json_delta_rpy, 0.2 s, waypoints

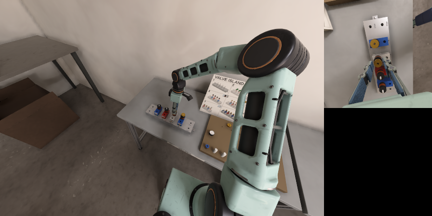R 468 275 99, 0 0 -100, -100 -2 0, 34. Base. Head 24 50. Camera -10 166 694, 59 26 -77, 40 -92 0

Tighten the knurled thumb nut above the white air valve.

{"arm": {"position": {"x": -0.7, "y": -0.6, "z": 0.1}, "rotation": {"roll": -0.5, "pitch": -0.1, "yaw": 27.5}}, "base": {"forward": 0.0, "left": -0.2, "turn_left": 0.0}}
